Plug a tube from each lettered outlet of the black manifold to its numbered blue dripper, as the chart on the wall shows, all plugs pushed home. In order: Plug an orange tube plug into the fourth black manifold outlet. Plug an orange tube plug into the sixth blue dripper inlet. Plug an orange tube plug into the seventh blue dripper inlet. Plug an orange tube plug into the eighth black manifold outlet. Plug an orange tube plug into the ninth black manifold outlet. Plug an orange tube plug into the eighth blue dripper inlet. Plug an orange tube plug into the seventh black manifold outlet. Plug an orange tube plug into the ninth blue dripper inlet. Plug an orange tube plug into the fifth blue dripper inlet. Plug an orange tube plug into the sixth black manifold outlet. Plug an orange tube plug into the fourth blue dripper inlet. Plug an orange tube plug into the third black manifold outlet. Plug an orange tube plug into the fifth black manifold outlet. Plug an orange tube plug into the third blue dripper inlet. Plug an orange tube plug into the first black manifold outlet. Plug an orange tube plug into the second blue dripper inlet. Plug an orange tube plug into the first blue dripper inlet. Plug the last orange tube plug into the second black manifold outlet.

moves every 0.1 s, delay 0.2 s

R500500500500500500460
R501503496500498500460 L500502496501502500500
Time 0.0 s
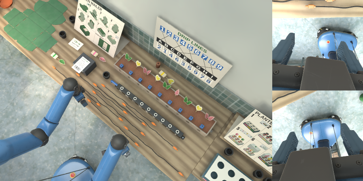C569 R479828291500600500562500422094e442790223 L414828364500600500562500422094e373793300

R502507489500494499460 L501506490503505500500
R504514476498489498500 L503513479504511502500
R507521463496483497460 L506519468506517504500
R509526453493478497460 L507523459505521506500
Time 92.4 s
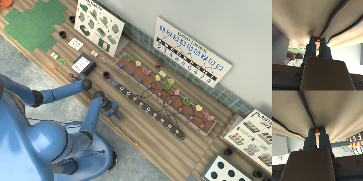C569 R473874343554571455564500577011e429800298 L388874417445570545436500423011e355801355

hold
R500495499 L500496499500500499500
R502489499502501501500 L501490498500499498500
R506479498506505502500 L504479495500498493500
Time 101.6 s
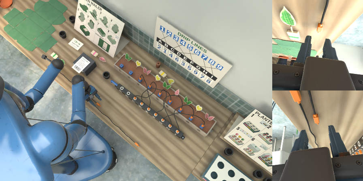C569 R433865370537587469564500577046e422796311 L348866441454580539435500424028e343802347

R500514500495500494500 L497513502505500505500
R500518501494500493500 L498517501506500507500
R500517501495500494500 L499516501506500507500
R500509500497500497500 L499510500
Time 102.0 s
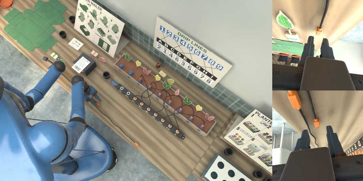C569 R433871370544582463564500577023e420793318 L347871442448574543436500423018e343802349

R500502500 L499503498
L497499495500500500500
L495499493
L495500494
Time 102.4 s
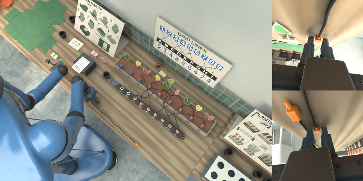C569 R433873370546580461564500577018e419791322 L347873441446571545436500423018e344802349

R499501500 L497501497
R500502500 L498502499
R500503501 L499503500
L500502500
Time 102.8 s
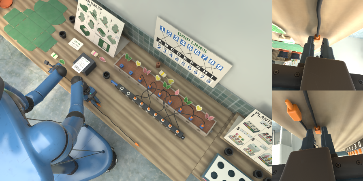C569 R433874370546580461564500577018e419791322 L345873439446571545436500424018e342802347

R500501500
L500500499
hold
R500499500500500500482 L500500500500500500482
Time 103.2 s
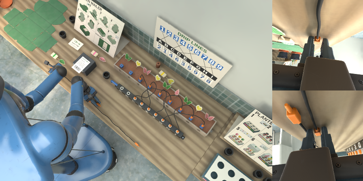C569 R433875370546580461564500577018e419790323 L345874439446571545436500423018e342802347

hold
hold
hold
hold
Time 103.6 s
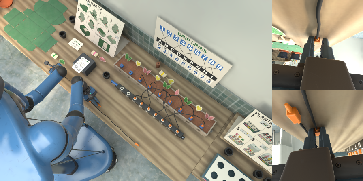C569 R433874370546580461564500577011e419790323 L345874439446571545436500423011e342802347

hold
hold
hold
R500496500 L501496500
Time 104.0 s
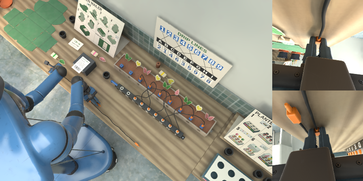C569 R433874370546580461564500577011e419791323 L345874439446571545436500423011e342802347

R501490499502501500500 L503490501499499498500
R505481498505503502500 L509481503498497495500
R510473496508505504500 L517473506497495491500
R515467495511507505500 L526467509496493486500
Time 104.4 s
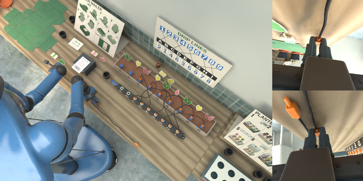C569 R433871370545581462565499576011e419792321 L346871440447573544437501423011e342802347

R518464495514508506500 L532464511494491483500
R521462496517510508500 L539463512493489481500
R523461496519511509500 L545462513493489479500
R524462497520510509500 L550463512493489478500
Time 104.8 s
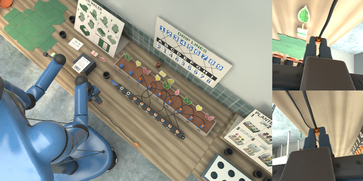C569 R441854368531592478575490565011e426799301 L361855444463587531449509414011e346801355

R525464499521510509500 L553465510492488477500
R525468501521510509500 L557467507492489477500
R525473503521510509500 L560471505493489478500
R524478506521510509500 L562476501494489478500
